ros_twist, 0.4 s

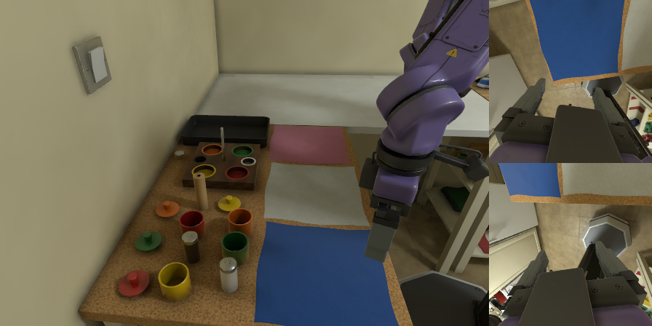R 307 165 155, -20 38 -90, 48 -77 -43, 94. L 345 475 169, 0 0 -100, 0 -100 0, 94. Base. Camera 364 887 532, 40 -73 -55, -89 -46 -3

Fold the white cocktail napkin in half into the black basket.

right_twist: {linear: {x: 0.060, y: -0.107, z: -0.049}, angular: {x: -0.60, y: -0.24, z: -0.25}}
right_gripper: {position: 0.094}
left_twist: {linear: {x: 0.000, y: 0.000, z: 0.000}, angular: {x: 0.00, y: 0.00, z: 0.00}}
left_gripper: {position: 0.094}
cmd_vel: {linear: {x: 0.000, y: 0.000}, angular: {z: 0.000}}
